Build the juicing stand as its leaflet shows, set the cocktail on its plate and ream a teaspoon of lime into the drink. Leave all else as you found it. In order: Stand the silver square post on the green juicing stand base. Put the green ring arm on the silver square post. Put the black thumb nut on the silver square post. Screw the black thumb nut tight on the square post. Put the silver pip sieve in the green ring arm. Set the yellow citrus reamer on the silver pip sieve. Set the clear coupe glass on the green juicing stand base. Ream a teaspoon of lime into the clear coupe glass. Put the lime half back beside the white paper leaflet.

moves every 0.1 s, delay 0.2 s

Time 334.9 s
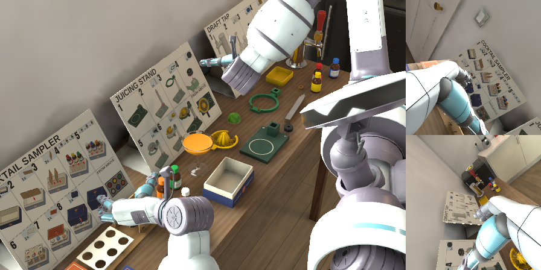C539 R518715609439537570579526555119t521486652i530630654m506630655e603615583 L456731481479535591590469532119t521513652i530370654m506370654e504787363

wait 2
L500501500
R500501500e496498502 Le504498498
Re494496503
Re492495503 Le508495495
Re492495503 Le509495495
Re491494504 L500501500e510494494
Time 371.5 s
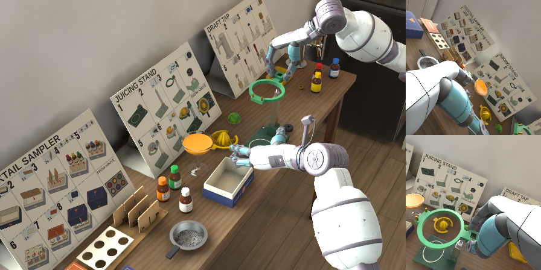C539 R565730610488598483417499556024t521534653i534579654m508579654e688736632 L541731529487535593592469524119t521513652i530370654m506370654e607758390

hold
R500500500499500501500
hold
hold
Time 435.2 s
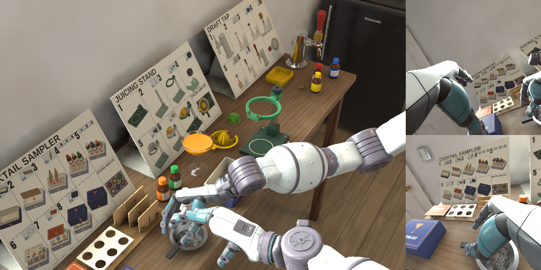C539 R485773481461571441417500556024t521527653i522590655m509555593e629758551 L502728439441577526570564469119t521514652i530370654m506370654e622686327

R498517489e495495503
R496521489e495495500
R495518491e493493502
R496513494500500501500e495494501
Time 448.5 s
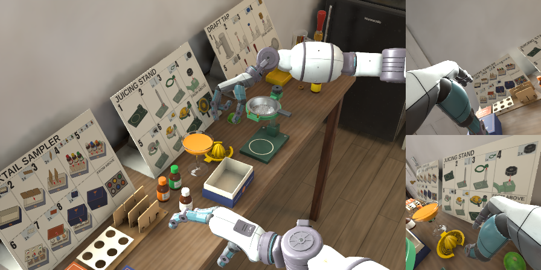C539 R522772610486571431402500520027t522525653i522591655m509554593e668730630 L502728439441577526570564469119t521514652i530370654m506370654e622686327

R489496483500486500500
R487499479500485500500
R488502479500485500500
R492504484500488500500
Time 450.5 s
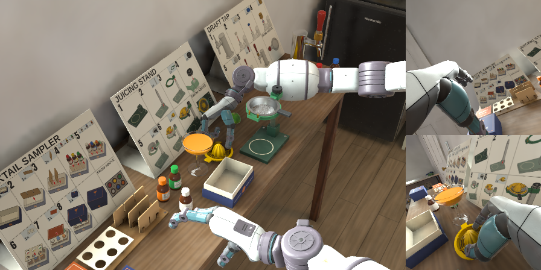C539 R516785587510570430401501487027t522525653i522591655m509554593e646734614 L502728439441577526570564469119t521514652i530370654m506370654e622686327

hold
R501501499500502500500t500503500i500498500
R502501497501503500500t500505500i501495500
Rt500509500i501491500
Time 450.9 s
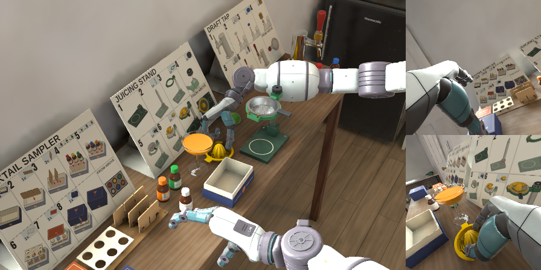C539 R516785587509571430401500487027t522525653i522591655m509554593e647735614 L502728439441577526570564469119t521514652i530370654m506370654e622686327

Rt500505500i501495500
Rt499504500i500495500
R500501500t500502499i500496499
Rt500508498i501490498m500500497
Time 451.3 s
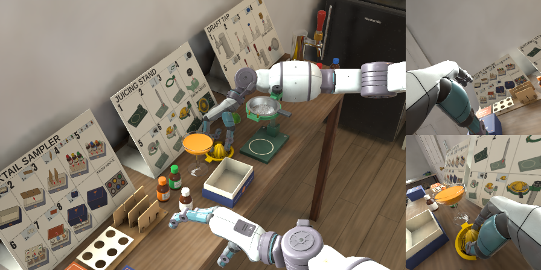C539 R516785586508571430401500490017t522532653i523584655m509554593e649736615 L502728439441577526570564469119t521514652i530370654m506370654e622686327

Rt501513497i502487497m500499496
Ri502487497
Rt501514497i502486497m500500496
Rt501514497m500500496
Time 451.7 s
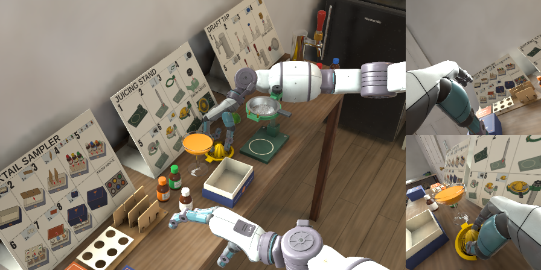C539 R516786586508571430401500490014t522533653i523582655m509554589e649736615 L502728439441577526570564469119t521514652i530370654m506370654e622686327

Rm500500496
Rm500500496
hold
R500499500t501515497i502486496m500500496
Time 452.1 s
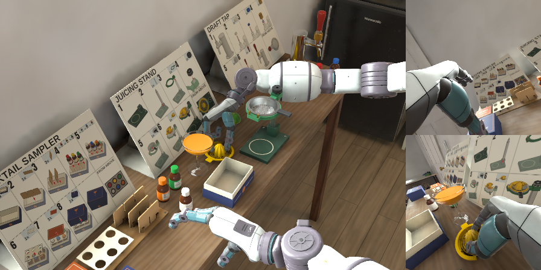C539 R516786586508571430401500490014t522533653i523581655m509554585e649736615 L502728439441577526570564469119t521514652i530370654m506370654e622686327

R500492501t501516496i502485495m500500496
R500483505501501500500t501515496m500501497
R501471514503502499500t502514496i502486496
R503464522505503497500
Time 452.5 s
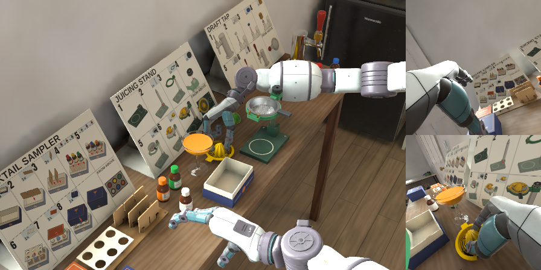C539 R516782587507572430400501490014t521534653i523581654m509554580e650735616 L502728439441577526570564469119t521514652i530370654m506370654e622686327

R505459530506503496500t503516496i503484496m500501499e506472523
R509460534505503496500t503517496i503483496e508471523
R513463537505503496500t503518496i503482495
R517465538504502497500
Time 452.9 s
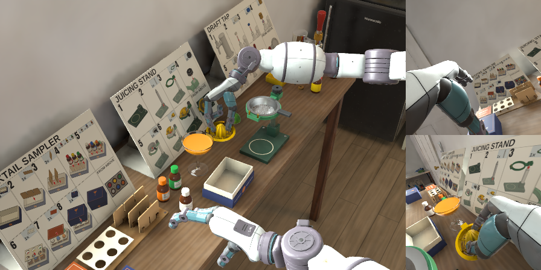C539 R518767599508576436400506495014t521534653i524581655m509556579e653724625 L502728439441577526570564469119t521514652i530370654m506370654e622686327

R521466537503501498500t503516496i502483495
R523463533
R522457522500498499500t502514497i501485496
R520453511498497500500e514481515
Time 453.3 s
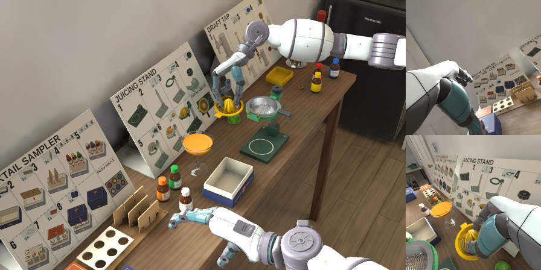C539 R526752614508579439400509498014t522534653i523581655m509556578e660716634 L502728439441577526570564469119t521514652i530370654m506370654e622686327

R518450499497497501500i502486496
R518452489496496502500t502514497
R519456478494495503500t502513497i502487497
R522464471493495503500
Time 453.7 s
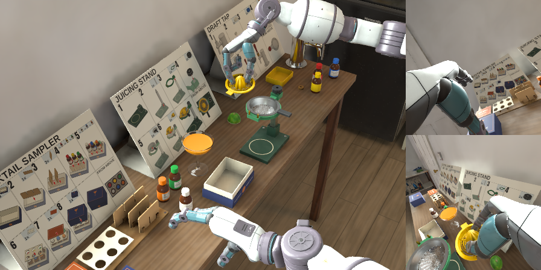C539 R534734616509578438400508494014t521534653i523581655m509556578e665710638 L502728439441577526570564469119t521514652i530370654m506370654e622686327

R526480463493495503500
R527495459494495503500e526509505
R525513461496496502500
R520523468t502512497i501488497
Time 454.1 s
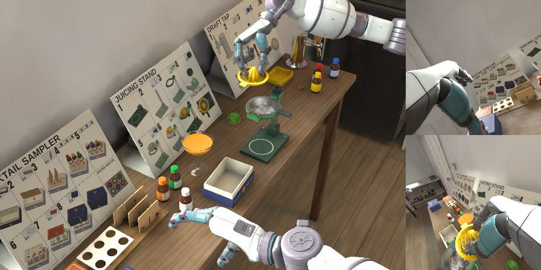C539 R544721603510573432401502487015t521533653i523581655m509556578e672710641 L502728439441577526570564469119t521514652i530370654m506370654e622686327

R512527479i501489497
R504521489t502511497
R500512496
R500506499
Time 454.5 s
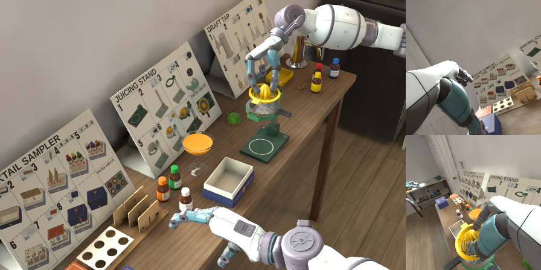C539 R551730591510572431401500485015t522534653i523582655m509556578e681715642 L502728439441577526570564469119t521514652i530370654m506370654e622686327

Rt502513497i502487496
Rt502514497i502486496
Rt502515497
R500501500499502500500t502516496i502485496
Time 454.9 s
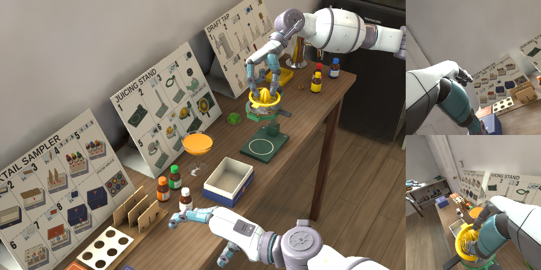C539 R551732591511571431401500485015t522533653i523581655m509556578e682716642 L502728439441577526570564469119t521514652i530370654m506370654e622686327

R500503500499504501500i502484496
R501505500500504501500i502485496
R500506500
R500506500
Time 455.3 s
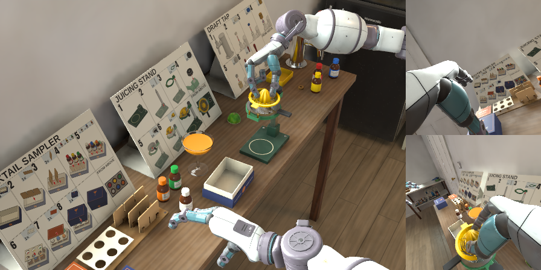C539 R551733591507571430401499489014t522534653i523581655m509556578e684717642 L502728439441577526570564469119t521514652i530370654m506370654e622686327

R499506500t502514497i502485496
R500506500
R500506500
R500505500
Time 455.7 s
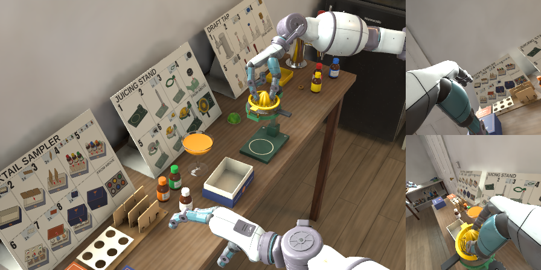C539 R551735591507571430401499489014t522534653i523581655m509556578e685717642 L502728439441577526570564469119t521514652i530370654m506370654e622686327

R500505500i502486497
R500506500
R500506500t503513497i502487496
R500505499i502487496
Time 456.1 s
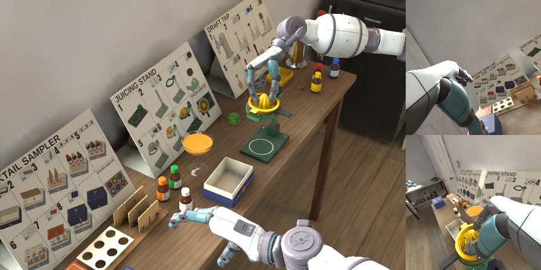C539 R551738591507571430401499489014t522534653i523582655m509556578e685719641 L502728439441577526570564469119t521514652i530370654m506370654e622686327

R500504500t502511498i501488497
R500503500t502512497i502488497
R500503500t502514497i502486497
R500503500
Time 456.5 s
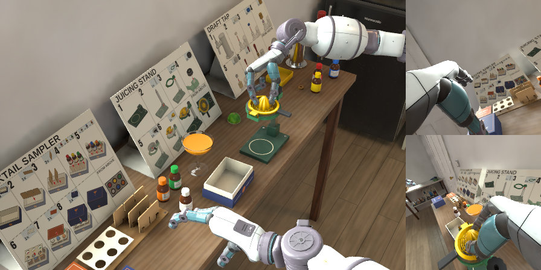C539 R551740591507571430401499489015t522534653i523582655m509556578e685719641 L502728439441577526570564469119t521514652i530370654m506370654e622686327

R500503500t502513497
R500500500t501512497i502487496
hold
hold
hold
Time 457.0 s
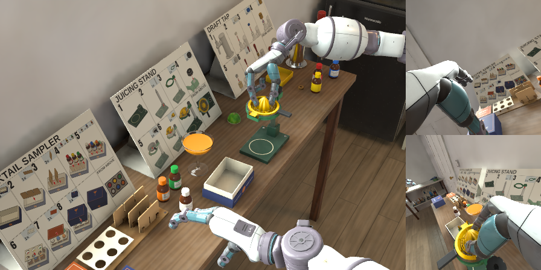C539 R551740591507571430401499489015t523534653i523581655m509556578e685720641 L502728439441577526570564469119t521514652i530370654m506370654e622686327

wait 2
Rt500508498i501492498
Rt500502500i500498500
Rt500499500i500501500
hold
Rt500499500i500501500
Rt500499500
Rt500496500i499503500
Rt499494500i499506500m500499505
Rm500500507
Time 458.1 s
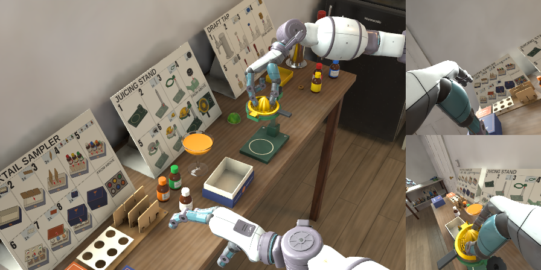C539 R551740591507571430401499489018t523531653i523584655m509556578e685720641 L502728439441577526570564469119t521514652i530370654m506370654e622686327

Rt499498500i500503500m500500507
Rm499500508
Rm499500506
Rm500499505
